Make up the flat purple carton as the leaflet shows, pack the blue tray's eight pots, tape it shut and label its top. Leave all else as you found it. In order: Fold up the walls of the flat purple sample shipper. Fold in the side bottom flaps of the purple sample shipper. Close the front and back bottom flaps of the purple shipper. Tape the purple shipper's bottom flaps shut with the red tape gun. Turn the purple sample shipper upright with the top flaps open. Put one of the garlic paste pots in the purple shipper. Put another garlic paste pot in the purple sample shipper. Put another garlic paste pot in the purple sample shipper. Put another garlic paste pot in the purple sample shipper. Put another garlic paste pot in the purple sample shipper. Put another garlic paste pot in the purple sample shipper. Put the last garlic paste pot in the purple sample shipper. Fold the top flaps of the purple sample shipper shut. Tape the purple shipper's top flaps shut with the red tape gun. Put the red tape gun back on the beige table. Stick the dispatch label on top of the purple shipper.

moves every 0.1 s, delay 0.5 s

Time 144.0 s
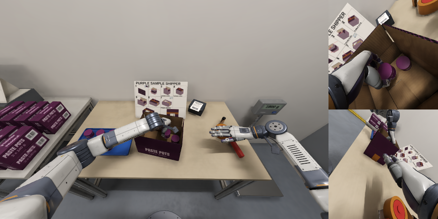C543 R589641332473596508408472528028t556604575i527643597m504650606r483644598l461620588e625606244 L505648354500600500456500410032t515486624i515422625m506455563r490458556l478458551e418606296 E500543

L500501500t500502500i500498500
Lt500504500i500496500
Lt501506500i500493500m500501503r500501502l500501501
Lm500500506r500503503l501503503
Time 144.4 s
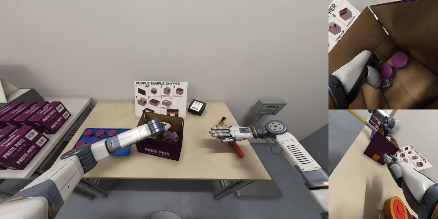C543 R589641332473596508408472528028t556604575i527643597m504650606r483644598l461620588e625606244 L505658355500600500456500410032t515486624i515422625m506455563r490458556l478458551e420610294 E500543

Lt500502500m500500506r500501506l501502505
Lm500500506r500500504
L500491500t500501500i500499500m500501505r500501503l500500502
L500475500r500500502l500500503e496489508
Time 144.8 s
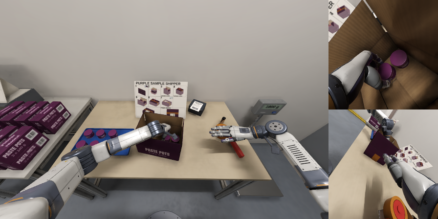C543 R589641332473596508408472528028t556604575i527643597m504650606r483644598l461620588e625606244 L505660355500600500456500410037t514489624i515419625m506455563r490458556l478458551e420610293 E500543

L499459499t500502500i500498500m500500502r500500502l500500504e493484511
L497450495r500500502l500500503e492482511
L496443491t500504500i500495500r500500502e491481511
L495436488t500504500e492477513
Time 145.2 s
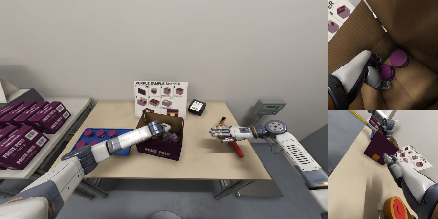C543 R589641332473596508408472528028t556604575i527643597m504650606r483644598l461620588e625606244 L505660355500600500456500410043t515493624i515414625m506456570r490460561l479461555e420610293 E500543

L493432490r500499501e493474515
L490429495e494470516
L476443502500499501500
L452464508500498502500
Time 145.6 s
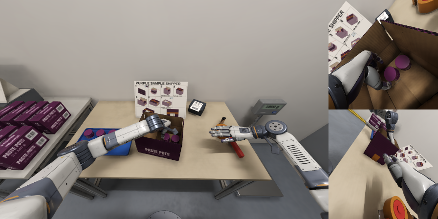C543 R589641332473596508408472528028t556604575i527643597m504650606r483644598l461620588e625606244 L504647354500600500457500410046t515495624i515412625m506456574r491460564l478461559e417605296 E500543

L434487512500497502500
L426497514500497502500
L425504511501497502500
L426510507501497503500e451489462
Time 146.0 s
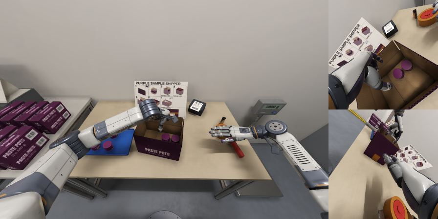C543 R589641332473596508408472528028t556604575i527643597m504650606r483644598l461620588e625606244 L501620350501600501457501410051t515498624i515408625m506456574r491460565l478461559e414595302 E500543

L430517500501497503500
L435524495501497502500
L439533489
L444539485500498502500
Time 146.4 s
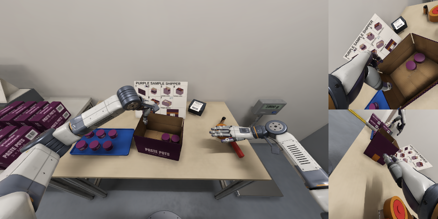C543 R589641332473596508408472528028t556604575i527643597m504650606r483644598l461620588e625606244 L478611354498600501460500408051t515498624i515408625m506456574r491459566l478461559e399589296 E500543

L447541482501497502500
L448543480501497502500
L451542480501498502500
L455539482500498502500
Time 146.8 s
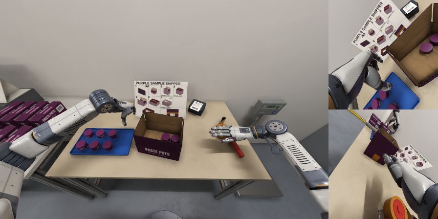C543 R589641332473596508408472528028t556604575i527643597m504650606r483644598l461620588e625606244 L449617355495600502464500407051t515498624i515408625m506456574r491459566l478461559e380585279 E500543

L461533485
L469526488501499501500
L480517492501499501500
hold
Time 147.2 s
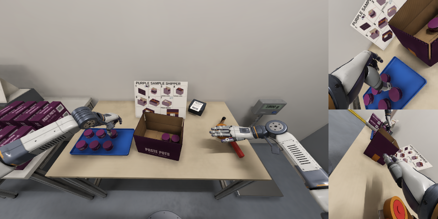C543 R589641332473596508408472528028t556604575i527643597m504650606r483644598l461620588e625606244 L427633348492600503467500406051t515498624i515408625m506456574r491459566l478461559e369582261 E500543

hold
L500500500
hold
L500502500t500499500i500501500
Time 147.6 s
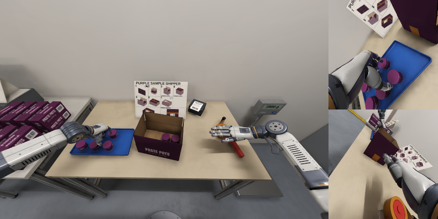C543 R589641332473596508408472528028t556604575i527643597m504650606r483644598l461620588e625606244 L411647342490599503468500405051t515498624i515408625m506456574r491459566l478461559e365577250 E500543

L501509500t500494500i500506500m500500499l501500499
L501518499t500498500i500502500m500500501l501500500
L502522499t500494500i500505500m500501500
L502522499t500501500i500499500m500500501
L500520499
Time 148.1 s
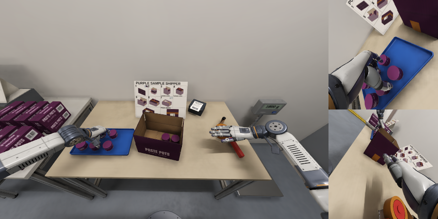C543 R589641332473596508408472528028t556604575i527643597m504650606r483644598l461620588e625606244 L409649341490599504469500405051t515498624i515408625m506456574r491459566l478461559e364576249 E500543

L500517500t500496500i500505500
L500510500t500495500i500505500
Li500505500
Lt500496500i500505500
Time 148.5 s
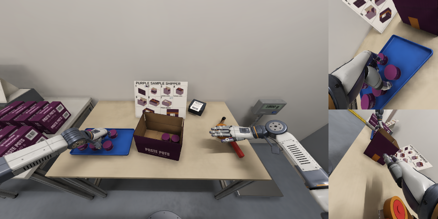C543 R589641332473596508408472528028t556604575i527643597m504650606r483644598l461620588e625606244 L410655341490599503469500405045t515495624i515412625m506457574r491459566l479461559e365579250 E500543

Lt500496500i500505500
L500500500t500496500i500505500
Lt500497500i500500499
Li500504500m500500499
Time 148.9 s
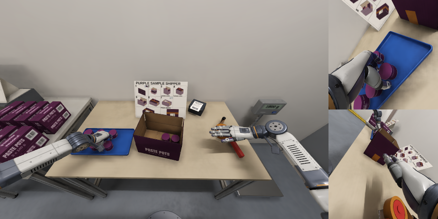C543 R589641332473596508408472528028t556604575i527643597m504650606r483644598l461620588e625606244 L410661341490599503469500405040t515491624i515416625m506456575r491459566l479461559e366583250 E500543

Lt501491499i501510499m500500497r499500498l500500498
Lt501485498i501517498r499500497
L500498500t501484498i502517497m500500497l501500497
L501487501t501482497i502519497m500500497r500500497
L503473502m500500497r500500497l501500497e496486501
L508462503m500500497e495483502
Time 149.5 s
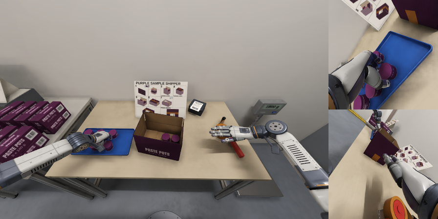C543 R589641332473596508408472528028t556604575i527643597m504650606r483644598l461620588e625606244 L410661341490599504469500405034t515487624i515420625m506456574r491459566l479461559e366583250 E500543

L514456505500501500500m500500497r500500497l500500498
L525453511500502500500m500500497l500500498
L535452516499503500500
L545451520499504499500m500500497r500499498l500499498
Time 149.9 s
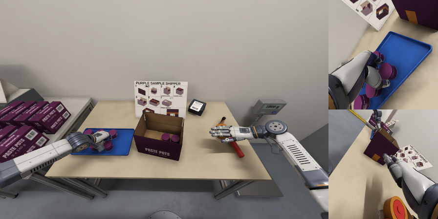C543 R589641332473596508408472528028t556604575i527643597m504650606r483644598l461620588e625606244 L410660341490599503469500405032t515486624i515422625m506456570r490460562l479461556e366582250 E500543

L550449522500504499500
L554449522500504500500
L556451520500504500500m500499499r500499499l500499499
L560459515500504500500
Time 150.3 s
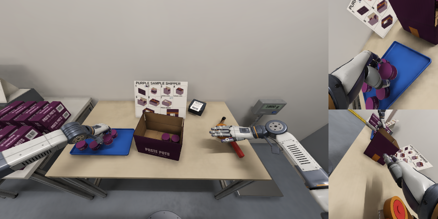C543 R589641332473596508408472528028t556604575i527643597m504650606r483644598l461620588e625606245 L415643343490599504468501405032t515486624i515422625m506456566r490460559l479461554e365577252 E500543

L564468510500504500500e538503551
L569479503499504500500r499499499l500499500
L569488498500503500500
L566495493500502500500
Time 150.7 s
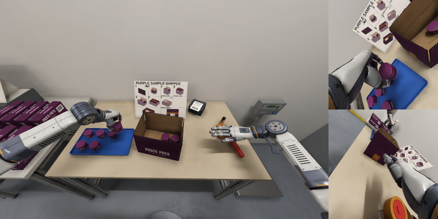C543 R589641332473596508408472528028t556604575i527643597m504650606r483644598l461620588e625606244 L435623351491599504463500407032t515486624i515422625m506456564r490459557l479460552e372582268 E500543

L560498492500502500500
L549500493
L538500495
L521500497
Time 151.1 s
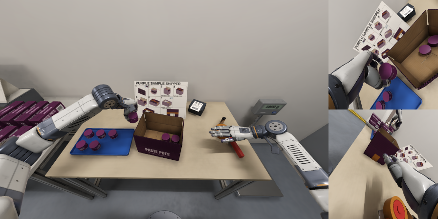C543 R589641332473596508408472528028t556604575i527643597m504650606r483644598l461620588e625606244 L460609356491599504458500409032t515486624i515422625m506455563r490458556l478459551e387585288 E500543

hold
hold
hold
hold
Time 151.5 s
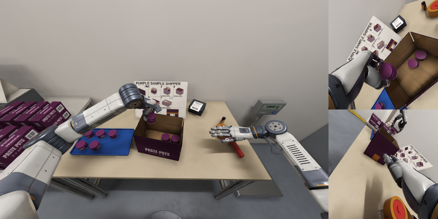C543 R589642332473596508408472528028t556604575i527643597m504650606r483644598l461620588e625606244 L484608353491599504456500410032t515486624i515422625m506455563r489458556l478458551e404588301 E500543

L500515500
L500531500
L499546501e495517488
L499549502
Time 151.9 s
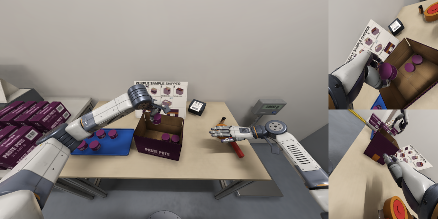C543 R589641332473596508408472528028t556604575i527643597m504650606r483644598l461620588e625606244 L490608352491599505456500410032t515486624i515422625m506455563r489458556l478458551e409589303 E500543

L500550504
L500547507
L500545509
L500543510
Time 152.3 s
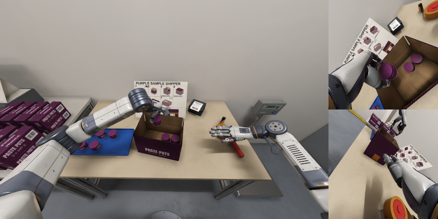C543 R589641332473596508408472528028t556604575i527643597m504650606r483644598l461620588e625606244 L490614352491599504456500410032t515486624i515422625m506455563r489458556l478458551e408591301 E500543

L500538507
L500532505
L500529503e503508496
L500528501e502507496
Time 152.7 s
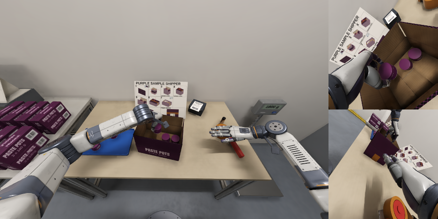C543 R589641332473596508408472528028t556604575i527643597m504650606r483644598l461620588e625606244 L490634354491599504456500410032t515486624i515422625m506455563r489458556l478458551e408599296 E500543

L500523500
L500520499t501486498i501514498
L500511500t500495500i500505500
L500504500t500501500i500499500
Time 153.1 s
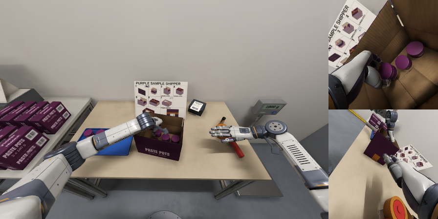C543 R589641332473596508408472528028t556604575i527643597m504650606r483644598l461620588e625606244 L490649357491599504455500410032t515486624i515422625m506455563r489458556l478458551e410605293 E500543

Lt500503500i500497500
Lt500505500i500495500
Lt500506500i500493500m500501505r500500503l501502502
Lt500504500i500496500m500502507r500501504l500501503
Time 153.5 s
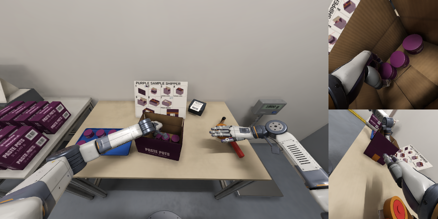C543 R589641332473596508408472528028t556604575i527643597m504650606r483644598l461620588e625606244 L490659358491599504455500411033t515486624i515422625m506455563r489458556l478458551e411607291 E500543

Lt500501500m500501507r501502507l501502506
L500497500t500501500i500499500m500500506r500500504l500500504
L500484500r500500503l500500502
L500467499t500502500i500497500m500500503r500500502l500500502
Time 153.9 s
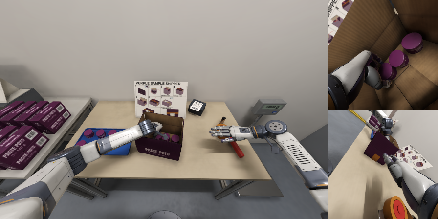C543 R589641332473596508408472528028t556604575i527643597m504650606r483644598l461620588e625606244 L490660358491599505455500411038t515489624i515418625m506455563r489458556l478458551e411608291 E500543

L501453496i500498500r500500502
L501446492t500505500i500495500r500500502
L501438489t500504500l501500501e493477513
L499434488r500501501e494473515
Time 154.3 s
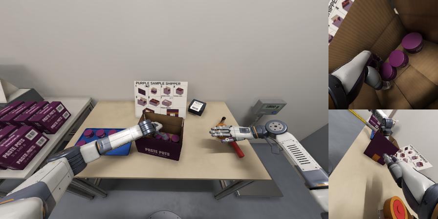C543 R589641332473596508408472528028t556604575i527643597m504650606r483644598l461620588e625606244 L490660358491599504455500411043t515493624i515414625m506457571r490459562l478460556e411608291 E500543

L495430493r500501501e494470516
L486434499500500501500l500501501
L464453508501500503500
L443477514501499505500
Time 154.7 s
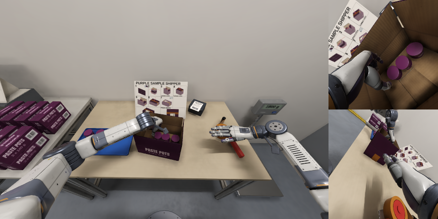C543 R589641332473596508408472528028t556604575i527643597m504650606r483644598l461620588e625606244 L490643356491599505455501410047t515496624i515411626m506457574r490459565l478460558e409603294 E500543

L430497516502498505500
L428508516502498505500
L431519513502498505500e461493466
L436527510502498504500e466495465
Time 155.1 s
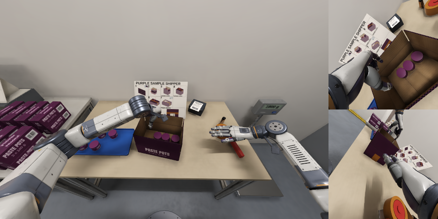C543 R589641332473596508408472528028t556604575i527643597m504650606r483644598l461620588e625606244 L487616353491599506456501410051t515498624i515408625m506457574r490460566l479461559e406591300 E500543

L441536507502499504500e471498465
L444542504502499503500
L445546503501499503500
L447546503501499503500
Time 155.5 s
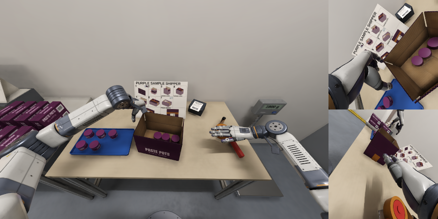C543 R589641332473596508408472528028t556604575i527643597m504650606r483644598l461620588e625606244 L462612359484598508457500410051t515498624i515408625m506457574r490460566l478461560e391586291 E500543

L451543503502499503500
L457538502502499503500
L465530501
L473523501501499502500
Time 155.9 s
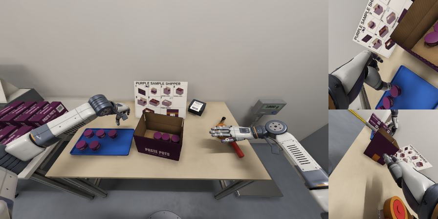C543 R589641332473596508408472528028t556604575i527643597m504650606r483644598l461620588e625606244 L437626363479597510459500409051t515498624i515408625m506457574r490460566l478461560e378585277 E500543

L484513501
hold
hold
hold
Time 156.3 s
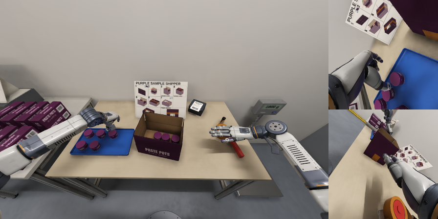C543 R589641332473596508408472528028t556604575i527643597m504650606r483644598l461620588e625606244 L417643364475596511460500408051t515498624i515408625m506457574r490460566l478461560e374586268 E500543

hold
L502509499t500499500
L503518498t500494500i500505500m500500499r500500499l500499499
L503523497t500498500i500502500m500499500r500499500l501500500
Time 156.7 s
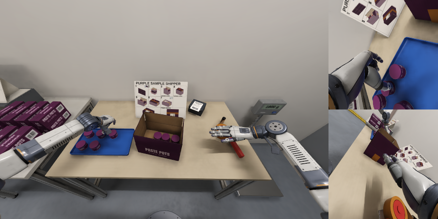C543 R589641332473596508408472528028t556604575i527643597m504650606r483644598l461620588e625606244 L409649364473596511461500408051t515498624i515408625m506457574r490460566l478461560e373586266 E500543

L501522498t500493500i500506500m500500499r500500499l501500499
L501520499t500501500i500499500m500500501r500500501l501500500
L500518499t500495500i500504500
L500510500t500496500i500504500l500500501
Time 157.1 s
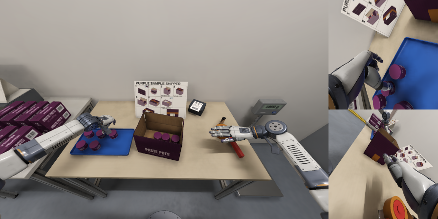C543 R589641332473596508408472528028t556604575i527643597m504650606r483644598l461620588e625606244 L410650364473596512461500408051t515498624i515408625m506457574r490460566l478461560e373587266 E500543

L500504500i500504500
Lt500496500i500504500
Lt500496500i500504500
Li500505500r500500499
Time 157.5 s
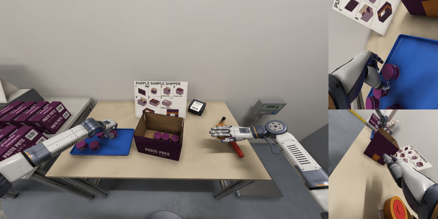C543 R589641332473596508408472528028t556604575i527643597m504650606r483644598l461620588e625606244 L411659363473596511461500408043t515493624i515413626m506457574r490460566l479461559e375591266 E500543

Lt500501500i500505500
Lt501500500i500501500
Lt501493499i501507499m500500498r500500499l500500499
Lt500485498i501512498m500500497r500500497l500500497
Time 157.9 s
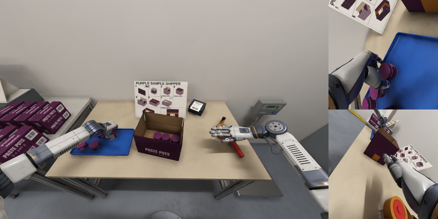C543 R589641332473596508408472528028t556604575i527643597m504650606r483644598l461620588e625606244 L411662363473596511461500408037t515489624i515417626m506457575r490460567l479461560e375592266 E500543

L500498500t501482498i502516498m500500497l501500497
L501487500m500500497r500500497
L503473500t501481497i502518497m500500497r500500497l501499497e493486501
L508461500500501500500m500500497
L514455500m500500497r500500497l500500498
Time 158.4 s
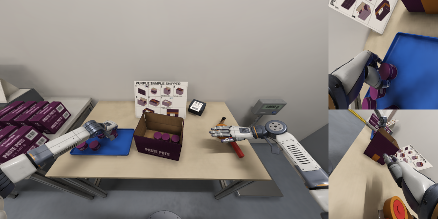C543 R589641332473596508408472528028t556604575i527643597m504650606r483644598l461620588e625606244 L411662363473596512461500408033t515487624i515421625m506457573r490460565l479461559e375592266 E500543

L526453499500502500500m500500497r500500497l500500498
L537450499500503500500
L546448498499504499500m500500497r500499498l500499498
L552445498499504500500
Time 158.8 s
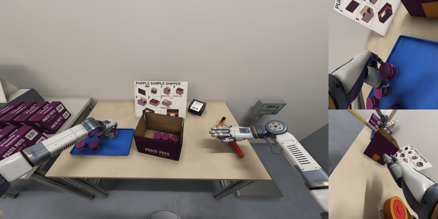C543 R589641332473596508408472528028t556604575i527643597m504650606r483644598l461620588e625606244 L411655363473596512461500408032t515485624i516421625m506457569r490460561l479460555e374589266 E500543

L555446497500504500500
L556449497500504500500m500499498r499499499l500499499
L560458495499504500500e526495538
L565469492499504500500
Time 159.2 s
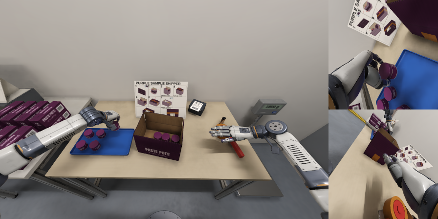C543 R589641332473596508408472528028t556604575i527643597m504650606r483644598l461620588e625606244 L423635363473596513458500409031t515485624i516421625m506456566r490460558l479460553e373585269 E500543

L565483489500504500500m500499500r500499499
L560493489500503500500
L549499490500503500500
L537500492
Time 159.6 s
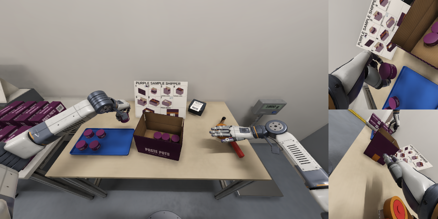C543 R589641332473596508408472528028t556604575i527643597m504650606r483644598l461620588e625606244 L445614361474596514453501412032t515485624i516421625m506456563r490459557l478459552e380584281 E500543

L521500495
L508500498
hold
hold
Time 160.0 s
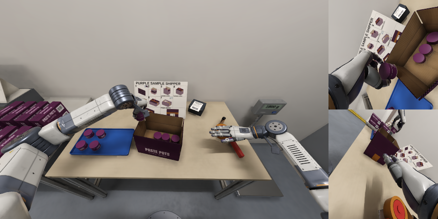C543 R589641332473596508408472528028t556604575i527643597m504650606r483644598l461620588e625606244 L470608357475596515449500414032t515485624i516421625m506455563r490458556l478459551e394584295 E500543

hold
L500515500
L500531500
L499546501
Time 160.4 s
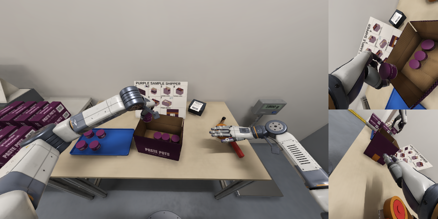C543 R589641332473596508408472528028t556604575i527643597m504650606r483644598l461620588e625606244 L477608355475596516448500415032t515485624i516421625m506455563r490458556l478459551e401586300 E500543

L498550502e497518488
L498550505e498516489
L497546509
L496545512
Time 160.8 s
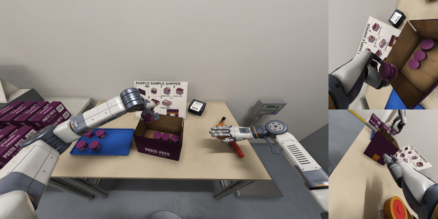C543 R589641332473596508408472528028t556604575i527643597m504650606r483644598l461620588e625606244 L477612356475596516448500415032t515485624i516421625m506455563r490458556l478459551e401587299 E500543

L496543512
L497538510
L498532506
L498529503
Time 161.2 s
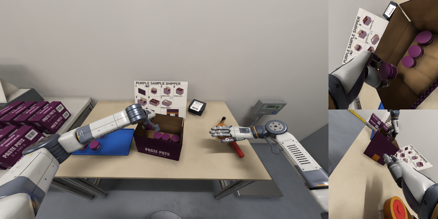C543 R589641332473596508408472528028t556604575i527643597m504650606r483644598l461620588e625606244 L477631357475596515448500415032t515485624i516421625m506455563r490458556l478459551e401594295 E500543

L499528501
L500524500t502482498i501518497r500499499
L501520500t501487498i500514498
L500511500t500495500i500505500r499500500
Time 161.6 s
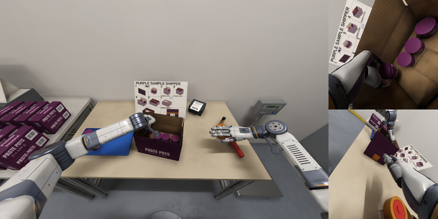C543 R589641332473596508408472528028t556604575i527643597m504650606r483644598l461620588e625606244 L475648362475596515448500415032t515485624i516421625m506455563r490458556l478459551e402600292 E500543

Lt500501500i501499500r500501500
Lt500503500i501497500
Lt500504500i501495500
L500500500t500506500i500494500m500501505r500502503l500500503
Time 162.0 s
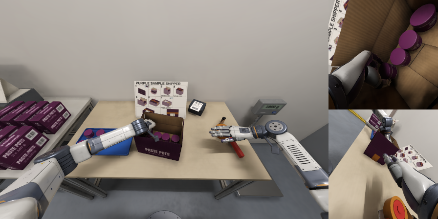C543 R589641332473596508408472528028t556604575i527643597m504650606r483644598l461620588e625606244 L475659362475596516447500415033t516485624i516421625m506455563r490457556l478459551e404604289 E500543

Li499496500m500502507r500501506l500501503
Lt500502500m500502508r500501505l501503504
L500497500t499501500i499499500m500500506l501502504
L500484500r500500502l500500503e496491505
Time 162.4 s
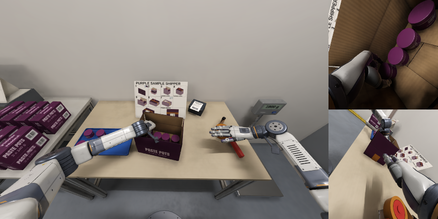C543 R589641332473596508408472528028t556604575i527643597m504650606r483644598l461620588e625606244 L475660362475596516447500415036t516488624i516418625m506455563r490458556l478459551e405606289 E500543

L500468500t500502500i500498500m500500502r500500502l500499503
L501455496r500500502l500500502
L503449491m500500501r500500502
L505442487r500500502
